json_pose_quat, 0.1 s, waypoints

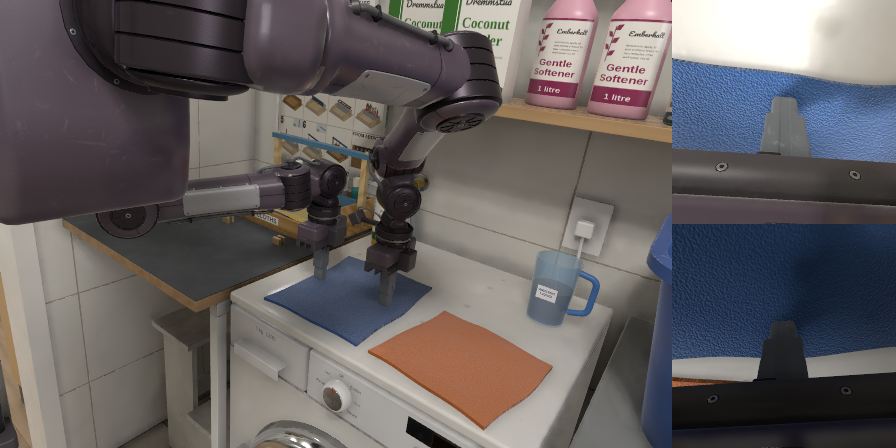R 551 -68 877, 2 1 -100, 98 19 3, 0. L 522 89 876, 3 0 -100, 98 19 3, 0. Base. Camera -102 -560 1321, 67 66 -35, 72 -69 8
{"right": {"position": [0.551, -0.068, 0.877], "rotation": [0.007, 0.635, 0.772, 0.011], "gripper": 0.000}, "left": {"position": [0.522, 0.089, 0.876], "rotation": [0.010, 0.637, 0.771, 0.010], "gripper": 0.000}, "base": [0.000, 0.000, 0.000]}

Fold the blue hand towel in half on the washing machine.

{"right": {"position": [0.554, -0.070, 0.878], "rotation": [0.006, 0.642, 0.767, 0.007], "gripper": 0.040}, "left": {"position": [0.527, 0.087, 0.877], "gripper": 0.040}}
